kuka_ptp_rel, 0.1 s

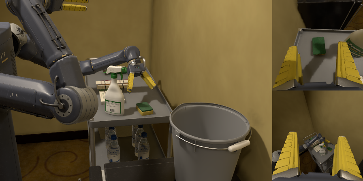R joints 86 30 -17 140 -126 93 37, 372 -57 1508, 43 90 -7, 85 -43 -30, 110. L joints 36 40 -12 79 -127 107 -96, 661 357 959, 25 -73 -64, -95 -32 0, 110. Camera 560 -1250 1676, 4 91 -41, 100 -4 1

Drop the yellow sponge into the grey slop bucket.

L: PTP_REL {A1 -0.16, A2 -0.25, A3 -0.08, A4 -0.05, A5 -0.08, A6 -0.32, A7 0.05}
